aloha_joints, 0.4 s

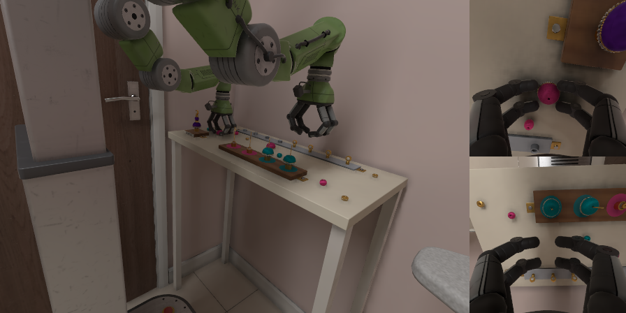R joints -6 -26 68 68 125 142 41, 444 -158 105, 0 0 -100, 1 100 0, 21, tips 19 -19 130, 18 18 131, -18 18 131, -18 -18 131. L joints 13 -3 31 72 136 125 40, 477 286 2, -1 0 -100, -10 99 0, 25, tips 18 20 130, 18 -21 130, -18 -21 131, -18 20 130. Torso joints 833. Base. Camera -159 -523 257, 63 70 -32, 76 -65 7
[0.218, -0.060, 0.543, 1.258, 2.381, 2.173, 0.692, 0.20, 0.018, 0.020, 0.130, 0.018, -0.021, 0.130, -0.018, -0.021, 0.131, -0.018, 0.020, 0.130, -0.106, -0.458, 1.191, 1.184, 2.178, 2.475, 0.720, 0.16, 0.019, -0.019, 0.130, 0.018, 0.018, 0.131, -0.018, 0.018, 0.131, -0.018, -0.018, 0.131, 0.833, 0.000, 0.000, 0.000]

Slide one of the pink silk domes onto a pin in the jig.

[0.220, -0.057, 0.531, 1.256, 2.394, 2.151, 0.704, 0.10, 0.018, 0.015, 0.130, 0.018, -0.013, 0.130, -0.018, -0.013, 0.131, -0.018, 0.012, 0.130, -0.106, -0.458, 1.191, 1.185, 2.178, 2.475, 0.720, 0.17, 0.019, -0.019, 0.131, 0.018, 0.019, 0.131, -0.018, 0.018, 0.131, -0.018, -0.018, 0.131, 0.833, 0.000, 0.000, 0.000]
